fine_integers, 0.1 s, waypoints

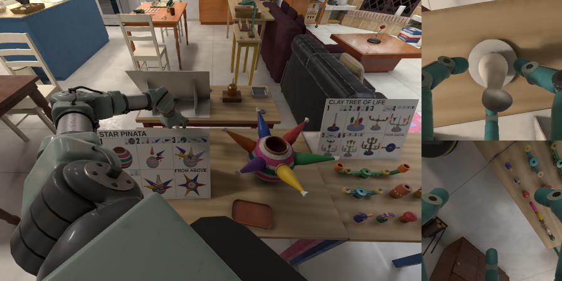R 592 -204 464, -1 0 -100, 91 -41 -1, 110, tips 0 -63 147, 55 31 147, -54 31 147. L 442 622 107, 26 17 -95, 88 -46 16, 62, tips 0 38 147, 34 -20 147, -34 -20 147. Base. Head 43 47. Camera 85 57 720, 50 46 -73, 68 -73 0
59241,-20367,46364,-26366,-17059,119,10961,0,-6311,14658,5475,3099,14686,-5407,3115,14677,44246,62159,10710,-26306,-16324,-4916,6161,0,3765,14690,3427,-1954,14661,-3403,-1968,14693,0,0,0,7481,8183

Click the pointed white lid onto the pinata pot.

59229,-20401,46389,-26460,-16950,84,11017,0,-6370,14654,5471,3075,14683,-5451,3081,14672,44235,61876,8110,-26275,-16268,-4843,5188,0,3157,14690,3027,-1754,14660,-2906,-1666,14693,2,-8,-8,7479,8184
